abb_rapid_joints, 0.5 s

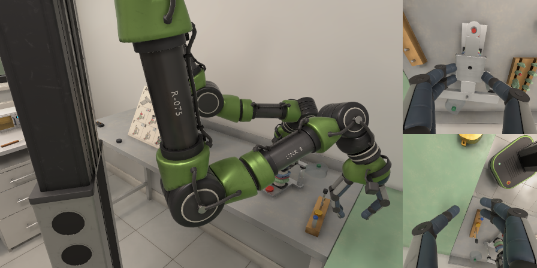R joints -6 1 111 -23 -79 -147, 519 -220 216, 0 0 -100, -86 50 0, 37, tips 0 -27 145, 12 26 147, -12 26 147. L joints -10 24 64 -32 -108 -59, 583 181 114, 4 -4 -100, -42 91 -5, 42, tips 0 29 145, 12 -30 146, -12 -30 147. Torso joints 826. Base. Camera 47 -609 639, 23 88 -41, 97 -25 0
T_ROB_R: MoveAbsJ [-5.7,1.4,111.2,-22.8,-79.4,-146.7], vmax, fine, tool0;
T_ROB_R: g_MoveTo 36.5;
T_ROB_R: Set_thumb [0.0,-27.4,145.4];
T_ROB_R: Set_index [11.5,26.4,146.6];
T_ROB_R: Set_middle [-11.5,26.1,146.8];
T_ROB_L: MoveAbsJ [-10.4,24.3,63.7,-31.8,-107.8,-58.8], vmax, fine, tool0;
T_ROB_L: g_MoveTo 41.6;
T_ROB_L: Set_thumb [0.0,28.5,144.6];
T_ROB_L: Set_index [11.5,-30.2,146.3];
T_ROB_L: Set_middle [-11.5,-30.1,146.6];
Set_torso [826.0];
Set_base [0.0,0.0,0.0];

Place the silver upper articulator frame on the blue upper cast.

T_ROB_R: MoveAbsJ [-5.7,1.5,111.1,-22.8,-79.4,-146.7], vmax, fine, tool0;
T_ROB_R: g_MoveTo 36.7;
T_ROB_R: Set_thumb [0.0,-27.6,145.0];
T_ROB_R: Set_index [11.5,26.3,146.7];
T_ROB_R: Set_middle [-11.5,26.5,146.9];
T_ROB_L: MoveAbsJ [-10.3,24.5,62.9,-31.8,-107.1,-58.5], vmax, fine, tool0;
T_ROB_L: g_MoveTo 26.6;
T_ROB_L: Set_thumb [0.0,1.5,134.6];
T_ROB_L: Set_index [11.5,-7.1,139.3];
T_ROB_L: Set_middle [-11.5,-6.1,138.6];
Set_base [0.0,-0.1,0.0];
